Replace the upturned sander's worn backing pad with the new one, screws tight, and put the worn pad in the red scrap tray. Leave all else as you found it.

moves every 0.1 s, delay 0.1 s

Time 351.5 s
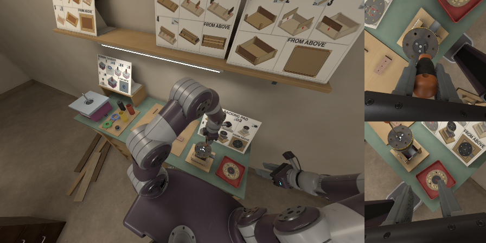C553 R596652297471582550586500551044e583544253 L540666340500600500514500401033e506554311

L498505500500476500500
L499505499500509500500
L499501498500539500500
L498500498500553500500
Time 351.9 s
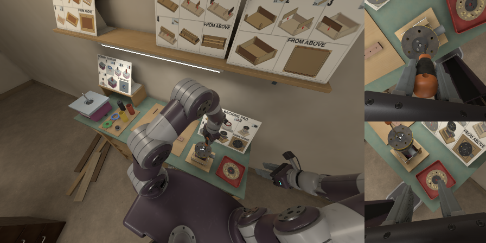C553 R596652297471582550586500551044e583544253 L540668341500600500528500404033e507555312

L498500499500557500500
L498500499500556500500
L498500499500556500500
L498500499500556501500
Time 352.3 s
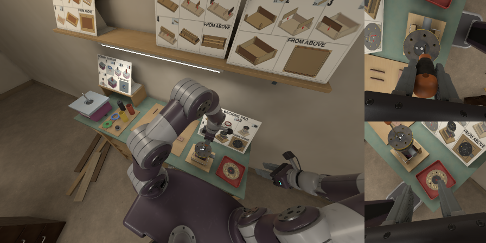C553 R596652297471582550586500551044e584544253 L540668340500600500450500414033e507555312

L498500499500556501500
L498500499501556500500
L498500500500556500500
L498500500500556501500
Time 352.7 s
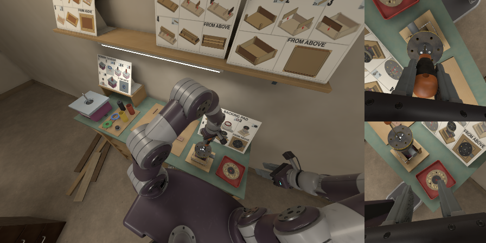C553 R596652297471582550586500551044e583544253 L540668340500600500402500478033e507555311

L498500500500556501500
L498500500501556500500
L498500500501556500500
L499500500501556500500
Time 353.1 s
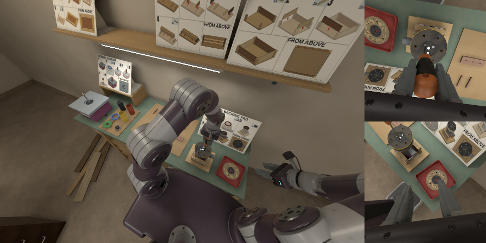C553 R596652297471582550586500551044e583544253 L539668340500600500417500556033e507555312

L499500501501555501500
L500500501500556501500
L500500500500556500500
L499500500501556500500
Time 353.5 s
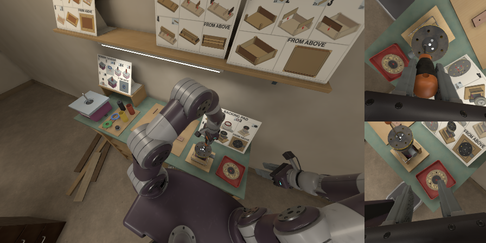C553 R596652297471582550586500551044e583544253 L540668341499600500483500599033e507555312

L499500499501556500500
L499500499501556500500
L500500499500556500500
L500500500500556500500
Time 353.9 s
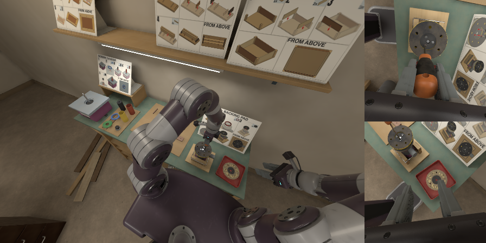C553 R596652297471582550586500551044e584544254 L540668341500600500560500580033e507555312

L499500499500552500500
L499500499500533499500
L499500499500512499500
L499500499500502500500
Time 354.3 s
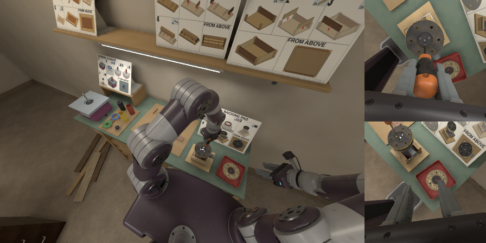C553 R596652297471582550586500551044e583544253 L540668341500600500595500532033e507555312

hold
hold
L499497500500492499500
L498494500500481499500
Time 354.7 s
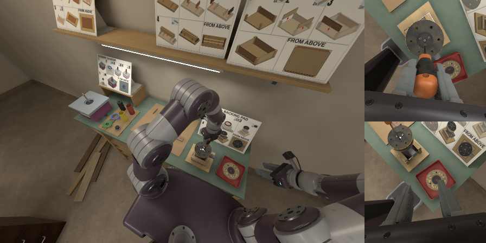C553 R596652297471582550586500551044e583544253 L540668341499600501594500533033e507555312

L498493500500465499500
L498496499499451500500
L498499499499444500500
L498500499500443500500
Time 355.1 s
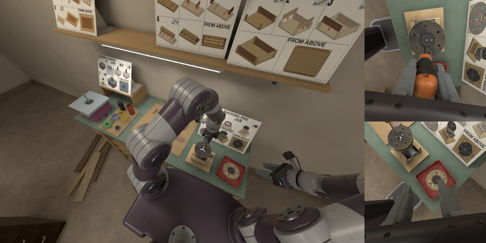C553 R596652297471582550586500551044e584543253 L540666341500600500562500578033e506554311

L498499499500443499500
L498499498500443499500
L498499498499443500500
L499499498499443500500
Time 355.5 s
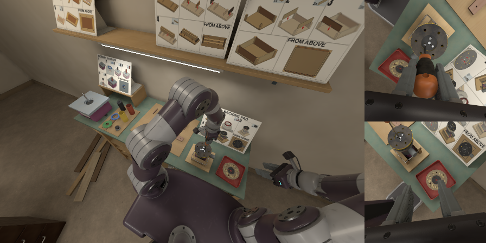C553 R596652297471582550586500551044e583544253 L539666341500600500484500599033e506554311

L499499499500442499500
L499499498500442499500
L499499498500443499500
L499499498500443500500
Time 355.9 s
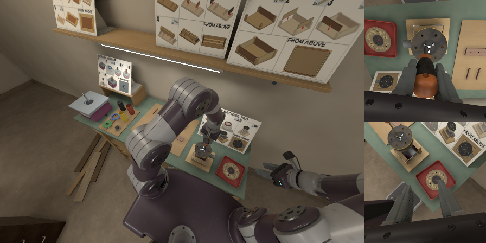C553 R596652297471582550586500551044e583544253 L540666340500600500416500554033e506554311

L499499499499443500500
L500499499499443499500
L500499499500443499500
L499499499500442499500
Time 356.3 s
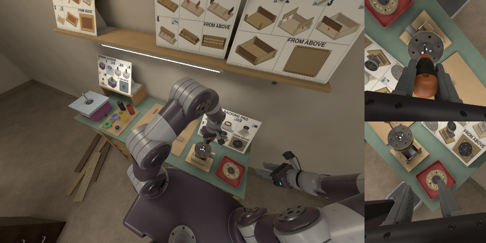C553 R596652297471582550586500551044e583544253 L540666340500600499403500475033e506555311

L499499500500442499500
L499499500500443500500
L500499500500443500500
L500499499500443500500
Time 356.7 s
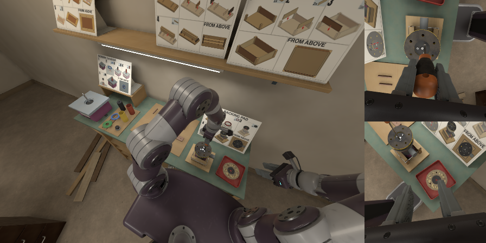C553 R596652297471582550586500551044e583544253 L540666340500600500453500412033e507555311

L499499500500442499500
L499499500500445499500
L498502500500458500500
L498505499500476500500
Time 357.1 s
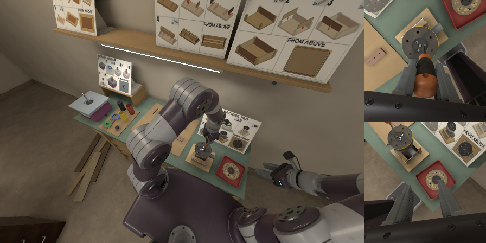C553 R596652297471582550586500551044e583544253 L540666340500600500531500405033e507555311

L499504499500509500500
L499501498501538500500
L498500498501553500500
L498500499500556500500
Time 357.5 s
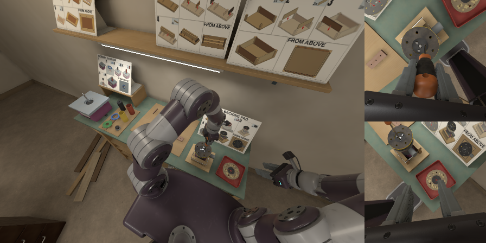C553 R596652297471582550586500551044e583544253 L540668340500600501508501400033e507555312

L498500500500556501500
L498500499500556501500
L498500499500556501500
L498500499500556500500
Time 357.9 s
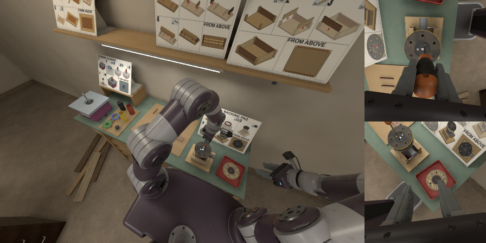C553 R596652297471582550586500551044e583544253 L540668340500600500433500426033e507555311

L498500500500556500500
L498500500501556500500
L498500500501555501500
L499500500501556501500
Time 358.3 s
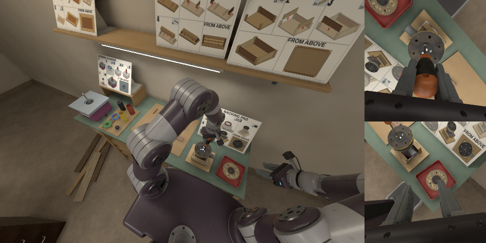C553 R596652297471582550586500551044e584544253 L540668340500600500400500498033e507555312

L499500500501556501500
L498500500500556500500
L498500501500556500500
L499500500500556500500
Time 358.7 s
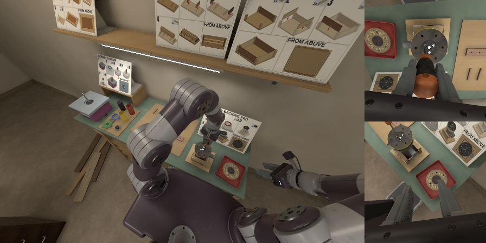C553 R596652297471582550586500551044e583544253 L540668340500600500430500571033e507555312

L500500500501556500500
L500500500501556500500
L500500500501556500500
L499500500501556500500
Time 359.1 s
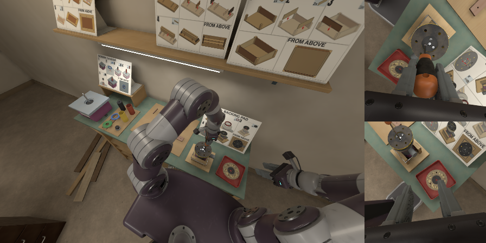C553 R596652297471582550586500551044e584544254 L540668341499600500503500600033e507555312

L499500499500556500500
L499500499500555500500
L500500499500556500500
L499500499500553500500
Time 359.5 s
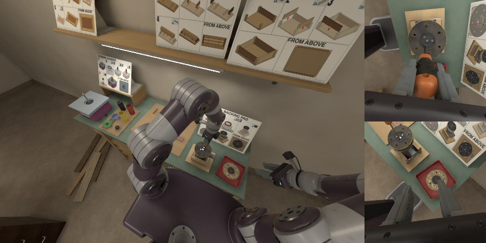C553 R596652297471582550586500551044e583544253 L540668341499600500575500566033e507556312

L499500499500533500500
L499500499500512499500
hold
hold
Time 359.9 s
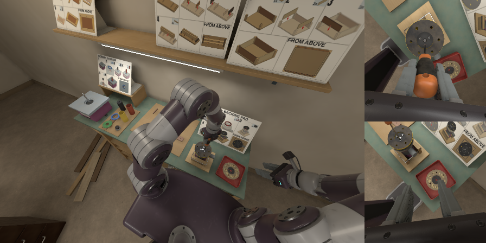C553 R596652297471582550586500551044e583544253 L540668341500600500595500532033e507556312

L499497499500492500500
L499494500500481500500
L498493500500465499500
L498496499500451499500
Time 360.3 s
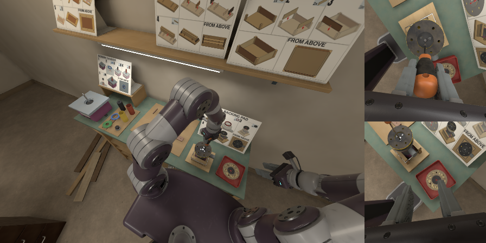C553 R596652297471582550586500551044e583544253 L540667341500600500587500549033e507555311

L497499498499444500500
L498499499499443500500
L498499499500443499500
L499499499500443499500
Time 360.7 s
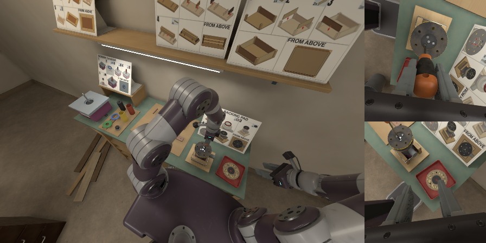C553 R596652297471582550586500551044e583544253 L540666341500600500525500597033e506555311

L498499498499443500500
L499499498499443500500
L499499499500443499500
L499499499500442499500
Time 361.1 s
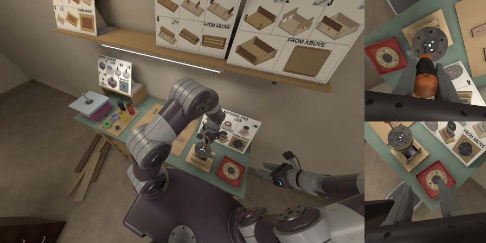C553 R596652297471582550586500551044e583544253 L540666340500600500446500584033e506554311

L499499498500443499500
L499499498499442500500
L499499499499443500500
L500499499500443499500
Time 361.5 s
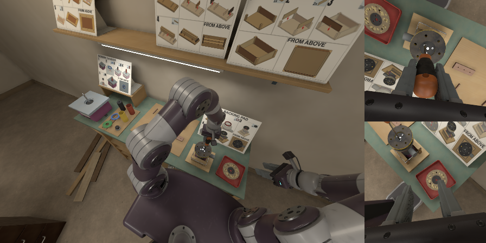C553 R596652297471582550586500551044e583544253 L540666340500600500401500516033e506554311

L500499499500443499500
L499499499500442499500
L499499500500443500500
L499499499500443500500
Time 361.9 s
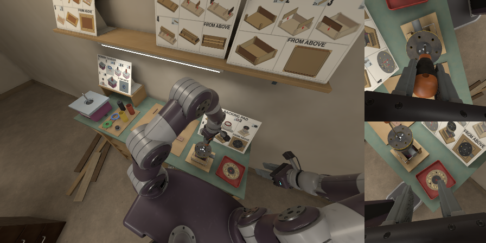C553 R596652297471582550586500551044e583544253 L540666340500600500422500438033e506554311

L500499499500443499500
L499499500500443499500
L499499500500442500500
L499500500500445500500
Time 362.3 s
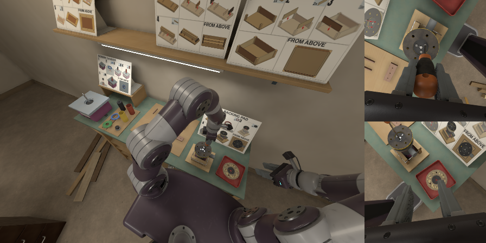C553 R596652297471582550586500551044e583544253 L540666340500600500494500400033e506555311

L499503500500458500500
L498506500500476500500
L498505499500509500500
L498502498500540500500
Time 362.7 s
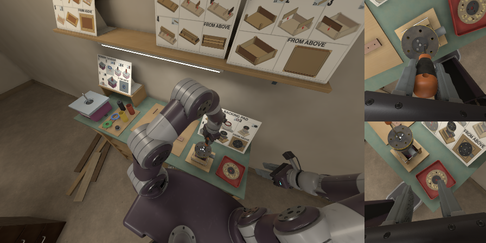C553 R596652297471582550586500551044e583544253 L540668341500600500541500409033e507556312

L498501498501555500500
L498501499500558500500
L498501499500559500500
L498501499500559501500
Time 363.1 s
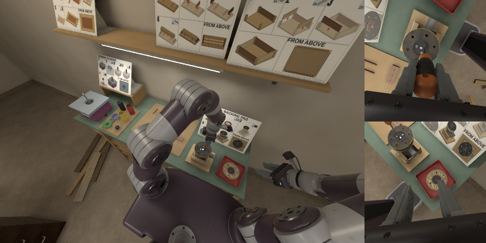C553 R596652297471582550586500551044e584544254 L540668340500600500467500406033e507555312

L498501499500558501500
L498501500500558501500
L498501500500558500500
L498501500501559500500
